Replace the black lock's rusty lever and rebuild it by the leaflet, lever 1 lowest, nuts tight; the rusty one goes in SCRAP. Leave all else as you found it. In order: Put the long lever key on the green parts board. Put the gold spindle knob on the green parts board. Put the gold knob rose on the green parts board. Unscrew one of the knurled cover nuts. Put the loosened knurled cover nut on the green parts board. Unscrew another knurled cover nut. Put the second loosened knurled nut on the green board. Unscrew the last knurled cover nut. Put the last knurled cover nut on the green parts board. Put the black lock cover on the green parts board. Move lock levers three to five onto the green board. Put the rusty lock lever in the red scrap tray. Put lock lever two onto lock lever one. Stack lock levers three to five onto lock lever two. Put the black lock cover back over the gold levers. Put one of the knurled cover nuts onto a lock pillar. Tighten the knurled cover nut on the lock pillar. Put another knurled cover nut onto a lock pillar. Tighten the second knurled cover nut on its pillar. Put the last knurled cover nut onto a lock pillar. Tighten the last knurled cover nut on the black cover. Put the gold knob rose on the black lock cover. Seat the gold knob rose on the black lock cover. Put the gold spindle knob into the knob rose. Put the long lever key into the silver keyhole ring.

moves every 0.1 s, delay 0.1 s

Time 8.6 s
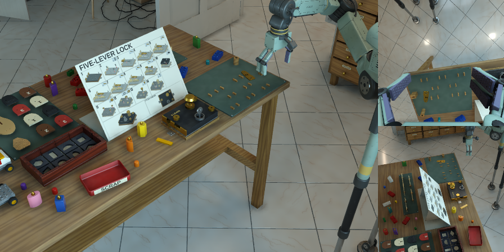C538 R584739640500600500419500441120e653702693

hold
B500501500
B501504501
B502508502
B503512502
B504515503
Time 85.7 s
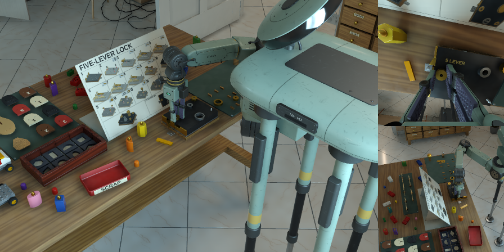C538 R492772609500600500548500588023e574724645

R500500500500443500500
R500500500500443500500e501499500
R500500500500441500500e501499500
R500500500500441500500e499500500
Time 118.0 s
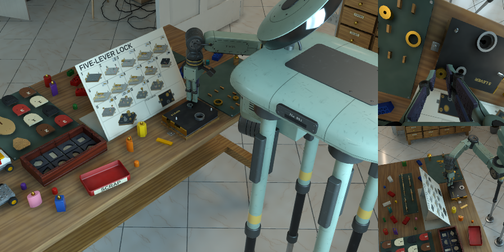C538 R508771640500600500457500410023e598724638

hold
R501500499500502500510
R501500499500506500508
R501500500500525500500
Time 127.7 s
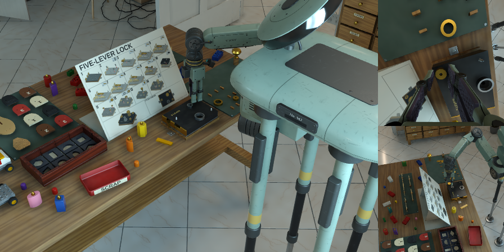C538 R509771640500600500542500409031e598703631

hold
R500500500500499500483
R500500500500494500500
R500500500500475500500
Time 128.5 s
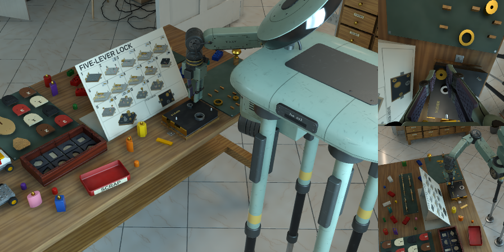C538 R509771640500600500587500451023e599709633

R500500499500442500500
R500500499500442500500
R500500499500441500500
R500500500499442500500
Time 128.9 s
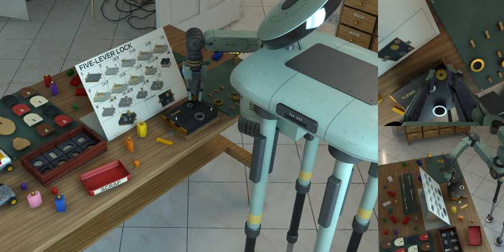C538 R508771640500600500595500532022e599717636

R501500500500442500500
R501500500500442500500
R501500500500441500500e500502500
R500500500500442499500
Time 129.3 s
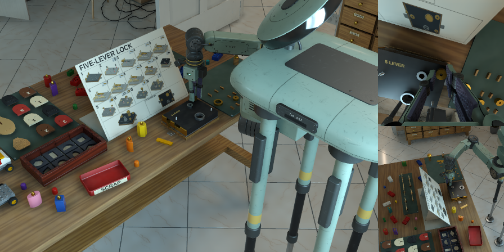C538 R508771640500600500541500591022e598724638

R500500500500442499500e499501501
R500500500500442500500e501496499
R500500500500442500500
R500500501500443500500e500504501
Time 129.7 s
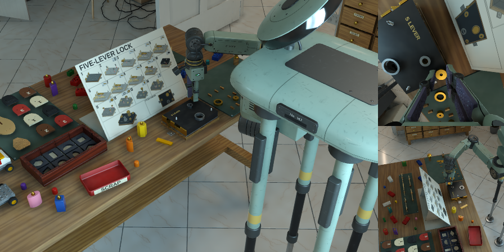C538 R509771640500600500450500587022e598724638

R500500501500442500500e501496499
R500500501500442500500
R500500501500441500500e500501500
R500500501500442500500e500497499
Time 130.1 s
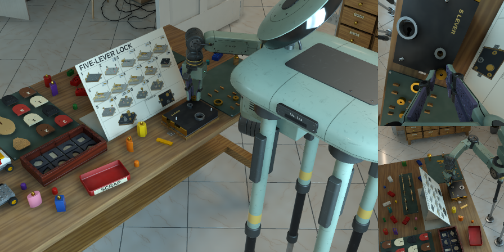C538 R509771640500600500403500523022e598724638

R500500500500441500500
R499500500500442500500e499502501
R499500500500442500500e500494499
R499500500500442500500
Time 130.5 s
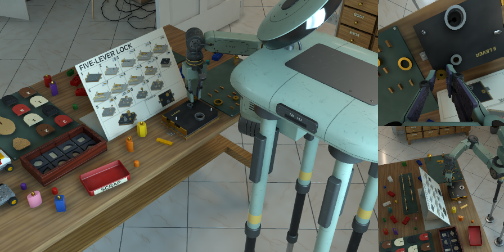C538 R509771640500600500413500451022e598724638

R499500500500446500500
R499500500500464500500
R499500500500485500500
hold
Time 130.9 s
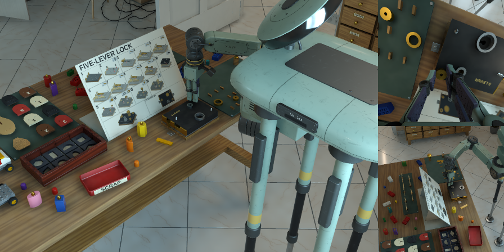C538 R509771640500600500457500410022e598726638

hold
R499500500500501500510
R499500500500506500508
R499500500500525500500
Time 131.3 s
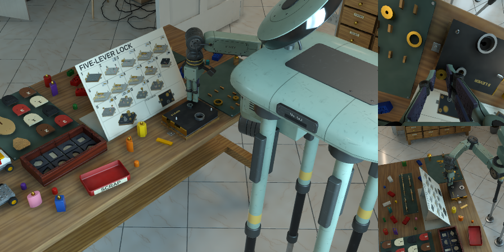C538 R509771640500600500457500410024e597726638

R500500500500545500500
R501500500500556500500
R500500499500558500500
R500500500500558500500e502479494
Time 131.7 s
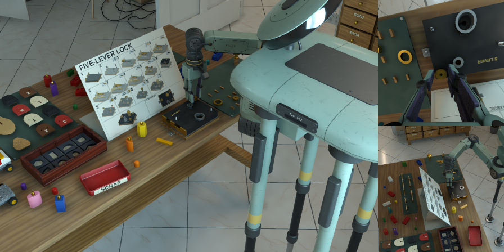C538 R509771640500600500412500452031e598722637

R500500500500559500500
R500500500500558500500
R500500500500558500500
R500500500500558500500
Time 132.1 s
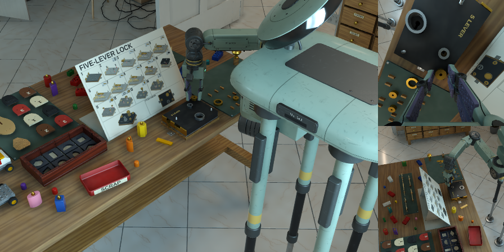C538 R508771640501600500406501533031e598714635

R500500500500558501500e501494497
R500500500500558501500e501498498
R501500500500558500500e501502500
R500500500500559500500e500500500
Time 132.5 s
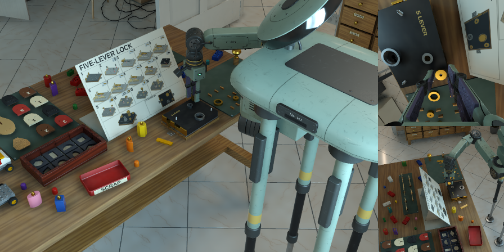C538 R509771640500600500461500592031e599709633

R500500500500558500500e500497499
R500500500500557500500e500500500
R500500500500557500500e500498499
R500500500500557500500e500503501
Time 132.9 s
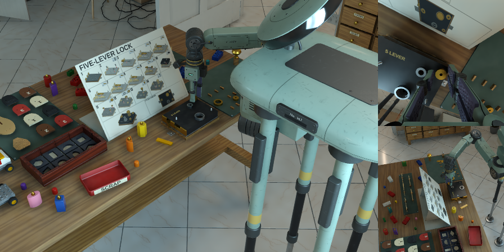C538 R509771640500600500542500591031e599709633

R500500500500559500500e500499500
R500500500500558500500e500502501
R500500500500558500500e500500500
R500500500500557500500e499498499
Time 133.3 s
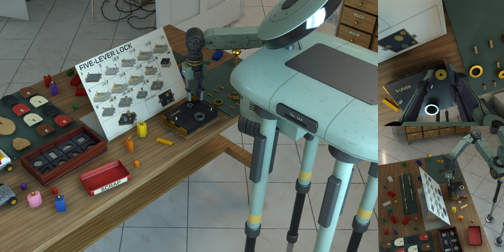C538 R509771640500600500596500530031e599709633

R500500500500558500500e500500500
R500500500500559500500e500497499
R500500500500557500500e500502501
R500500500500559500500e500497499
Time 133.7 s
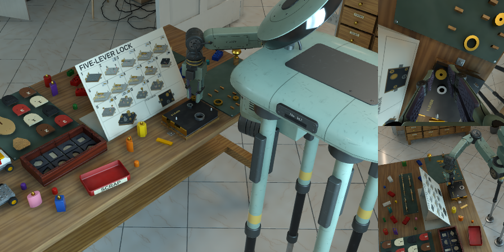C538 R509771640500600500586500450031e599709633

R500501500500554500500
R500500500500535500500
R500500500500514500500
hold
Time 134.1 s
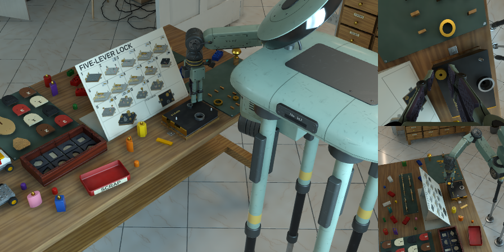C538 R509771640500600500541500409031e598706632

R500500500
R500499500500499500483
hold
R500500500500494500500
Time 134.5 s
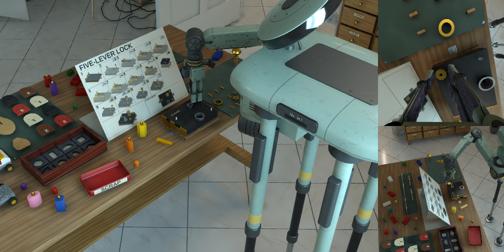C538 R509771640500600500541500409027e598705632

R500500499500475500500e501513505
R500500499500455500500
R500500499500444500500
R500500499500442500500
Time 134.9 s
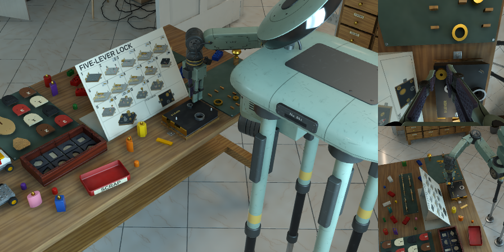C538 R508771640500600500581500441023e599711634

R500500499500441500500
R500500500500440500500
R500500500500441500500e498521506
R500500500500442499500
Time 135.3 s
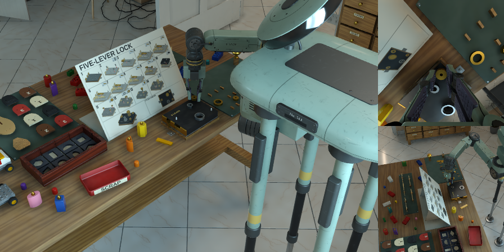C538 R508771640500600500599500512023e599717636

R500500500500443499500
R501500500500442500500
R501500500500442500500e500501500
R500500500500441500500
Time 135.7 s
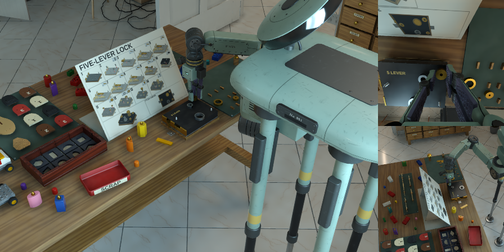C538 R508771640500600500559500581023e598724638

R500500500500442500500e500500500
R500500500500442500500e500496499
R500500500500442500500
R500500501500442500500e499503501
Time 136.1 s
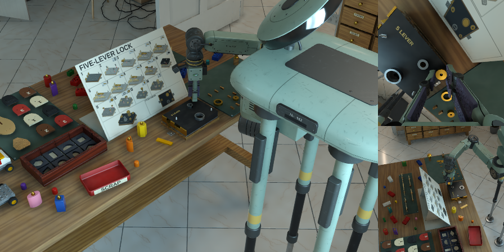C538 R509771640500600500470500596023e598724638

R500500501500441500500e500495499
R500500501500441500500
R500500500500442500500e499503501
R499500500500443500500e500498500
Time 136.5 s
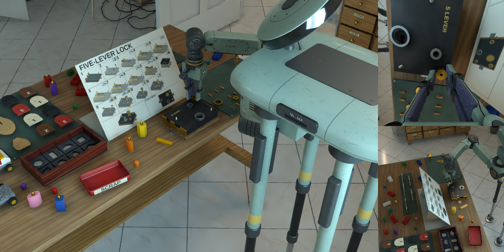C538 R509771640500600500414500551023e598724638

R499500500500441500500
R499500500500441500500e499502501
R499500500500441500500e500495499
R499500500500442500500
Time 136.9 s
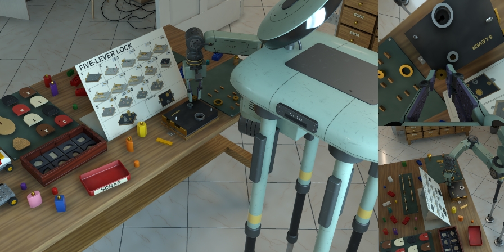C538 R509771640500600500408500461023e598724638

R499500500500441500500
R499500500500444500500
R499500500500464500500
hold
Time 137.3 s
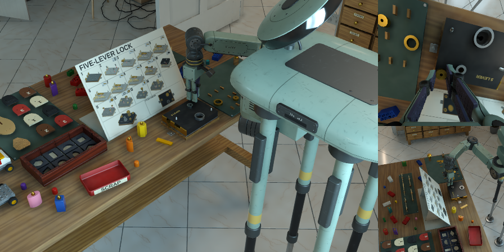C538 R509771640500600500453500412023e597727639

hold
R499500499500500500500
R499500499500500500510
R500500499500501500508
R500500499500506500500
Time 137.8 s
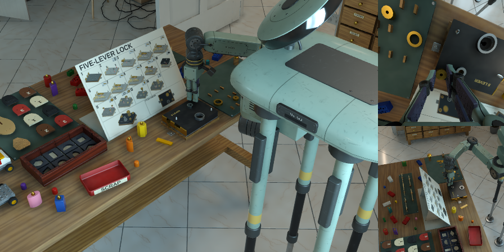C538 R509771640500600500458500409023e597728639

R500501500500525500500
R500501500500545500500e503484496
R500500500500556500500
R500499500500558500500
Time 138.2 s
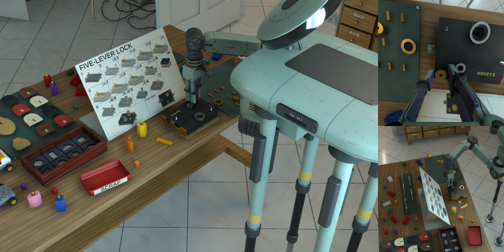C538 R509771640500600500430500428031e597725638

R500500500500557500500
R500500501500558500500
R500500500500559500500
R500500500500558500500
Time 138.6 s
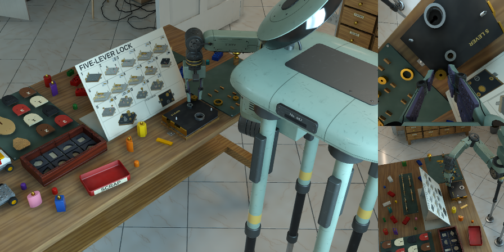C538 R509771640500600500400500503031e598717636

R500500500500557500500
R500500500500558500500
R500499500501558500500e501490496
R500500500501559500500e500497499
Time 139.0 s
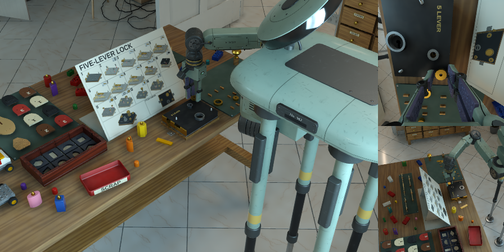C538 R508771640500600500434501575031e598710634

R500500500500558501500e502504501
R500500500500558501500e502502500
R501500500500558500500e500498499
R500500500500557500500e500503501
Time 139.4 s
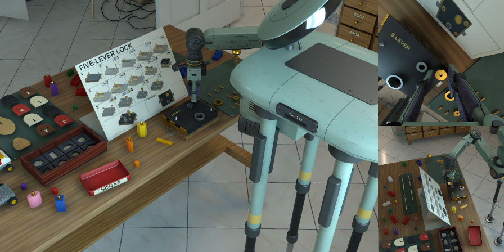C538 R509771640500600500523500597031e599709633

R500500500500558500500
R500501500500558500500e500502501
R500500500500557500500e500499500
R500500500500557500500e500502501
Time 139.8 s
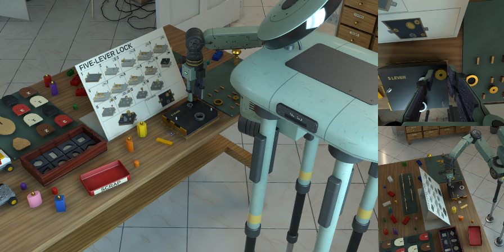C538 R509771640500600500582500557031e599709633

R500500500500559500500e500500500
R500500500500559500500e500498499
R500500500500558500500e500501500
R500500500500557500500
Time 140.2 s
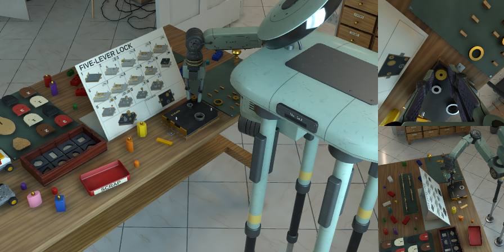C538 R509771640500600500598500478031e599709633

R500500500500557500500
R500500500500554500500e499488496
R500500500500535500500
R500500500500514500500
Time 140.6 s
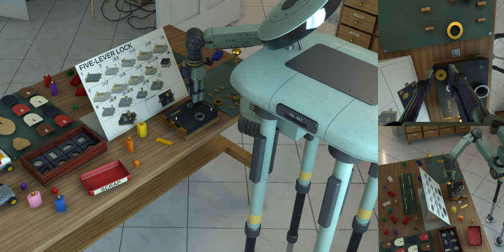C538 R509771640500600500545500411031e598705632

R500500500e501503501
Re501504501
hold
R500500500500499500483
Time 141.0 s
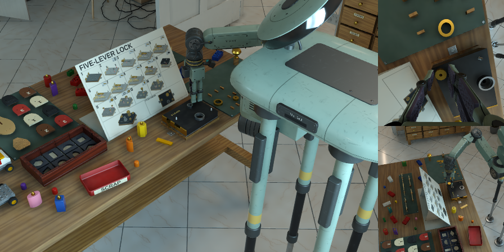C538 R509771640500600500540500408031e598706632

hold
R500500500500495500500
R500500500500475500500
R500499499500454500500
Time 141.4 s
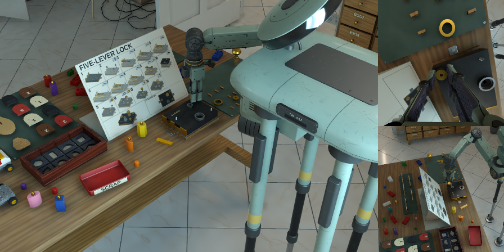C538 R509771640500600500543500410023e598706632

R500499499500445500500
R500499499500442500500
R500499499500442500500e500522507
R501499500500441500500
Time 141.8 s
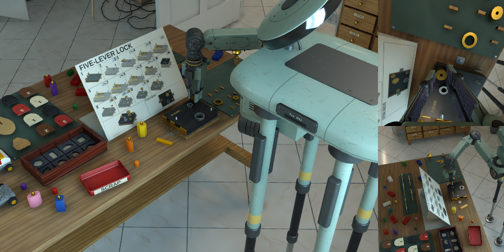C538 R508771640500600500592500460023e599713635

R501499500500443500500
R501499500500443499500
R500499500500443499500
R500499500500442500500
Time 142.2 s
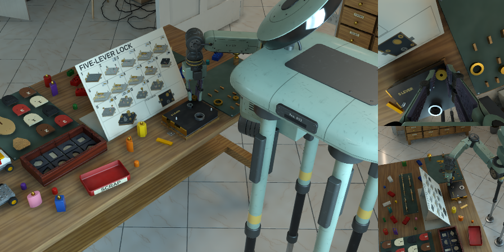C538 R508771640500600500591500542023e598721637

R501499500500441500500e501501500
R501499500500442500500
R500499500500443500500e498502501
R500498501500442500500e500496499
